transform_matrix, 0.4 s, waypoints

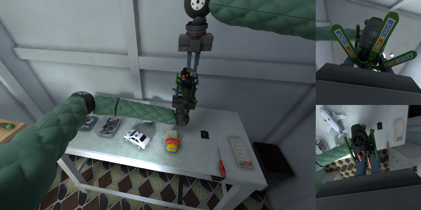R 647 -39 477, 1 -7 -100, -2 -100 7, 13. L 651 -28 398, 0 1 100, -1 100 -1, 57. Base. Head 9 39. Camera 149 15 689, 76 13 -64, 16 -99 0
right matrix: 1.000 -0.020 0.009 0.647 -0.020 -0.998 -0.066 -0.039 0.010 0.066 -0.998 0.477; gripper: 0.013
left matrix: 1.000 -0.009 -0.001 0.651 0.009 1.000 0.007 -0.028 0.001 -0.007 1.000 0.398; gripper: 0.057
base: 0.000 0.000 0.000
head: 0.165 0.681

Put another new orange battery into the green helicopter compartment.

right matrix: 1.000 -0.021 0.009 0.646 -0.020 -0.998 -0.064 -0.040 0.010 0.063 -0.998 0.472; gripper: 0.011
left matrix: 1.000 -0.009 -0.001 0.651 0.009 1.000 0.005 -0.030 0.001 -0.005 1.000 0.399; gripper: 0.047
base: 0.000 0.000 0.001
head: 0.171 0.671
